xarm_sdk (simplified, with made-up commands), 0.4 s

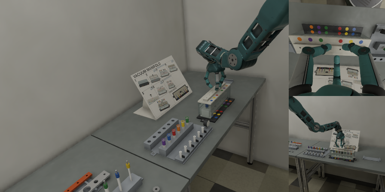R 548 -129 156, 1 0 -100, 6 100 0, 35, tips 0 -26 152, 22 13 152, -23 13 152. Base. Camera -324 682 674, 84 -36 -41, -45 -88 -15
arm.set_servo_cartesian([547.7, -128.7, 156.2, 179.8, 0.4, 176.4])
arm.set_gripper_position(202)
arm.move_thumb(0.0, -25.8, 152.3)
arm.move_index(22.0, 12.7, 152.1)
arm.move_middle(-22.8, 13.2, 152.3)
base.move(0.0, 0.0, 0.0)

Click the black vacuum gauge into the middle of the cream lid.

arm.set_servo_cartesian([501.0, -64.0, 155.1, 179.7, 0.2, 187.2])
arm.set_gripper_position(203)
arm.move_thumb(0.0, -25.4, 152.1)
arm.move_index(22.2, 13.2, 152.2)
arm.move_middle(-22.7, 13.2, 152.4)
